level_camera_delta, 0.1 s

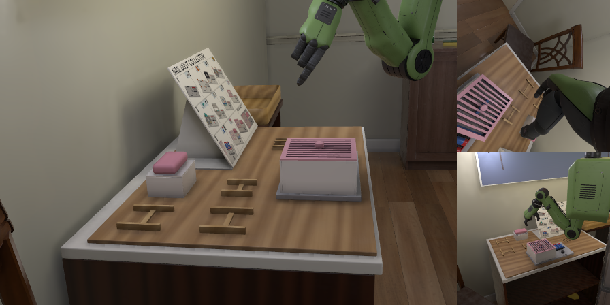R 148 172 1094, -36 84 41, -32 31 -90, 48, tips 15 4 124, 15 89 125, 7 44 74, -10 40 66. Base. Camera 1238, -2 30 95, 100 6 0

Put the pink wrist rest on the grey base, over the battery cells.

R500527500500500500499t500500500i500500500m500499499r500500500 B500500500
